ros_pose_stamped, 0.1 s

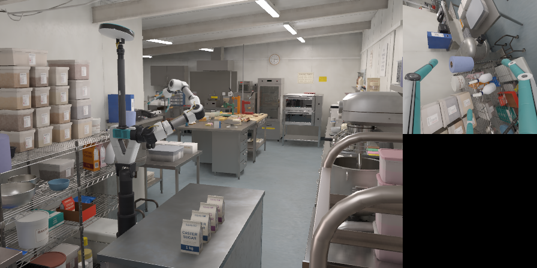R 504 -45 941, 41 72 -56, -68 -16 -71, 175, tips 0 -96 199, 83 48 199, -83 48 200. Base. Camera -2400 -1482 1199, 93 33 -16, 34 -94 0
pose: {position: {x: 0.5044, y: -0.0449, z: 0.9414}, orientation: {x: -0.763, y: 0.443, z: 0.005, w: 0.471}}
gripper: {position: 0.1749}
thumb: {thumb_x: 0.0000, thumb_y: -0.0960, thumb_z: 0.1993}
index: {index_x: 0.0829, index_y: 0.0479, index_z: 0.1993}
middle: {middle_x: -0.0832, middle_y: 0.0477, middle_z: 0.1996}
base: {forward: 0.0000, left: 0.0000, turn_left: 0.000}

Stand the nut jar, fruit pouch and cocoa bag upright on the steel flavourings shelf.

pose: {position: {x: 0.4991, y: -0.0418, z: 0.9434}, orientation: {x: -0.763, y: 0.442, z: 0.002, w: 0.471}}
index: {index_x: 0.0827, index_y: 0.0480, index_z: 0.1994}
middle: {middle_x: -0.0832, middle_y: 0.0476, middle_z: 0.1997}
base: {forward: -0.0345, left: 0.0132, turn_left: 0.000}
